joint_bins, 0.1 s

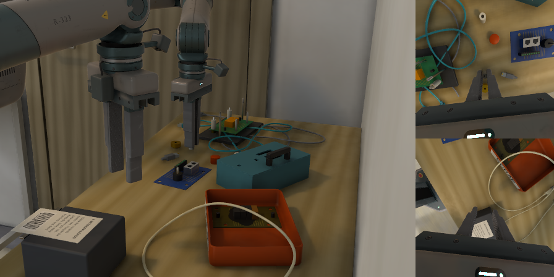R joints 92 40 -82 111 95 -99 8, 561 -187 142, -1 0 -100, 89 -46 -1, 42. L joints 102 52 -114 124 88 -74 65, 494 263 29, 0 0 -100, -11 -99 0, 13. Torso joints 681. Base. Camera 944 -843 466, -32 88 -34, 94 35 2

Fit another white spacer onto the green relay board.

128 128 128 128 128 128 128 83 135 133 128 125 135 124 119 17 128 128 128 128
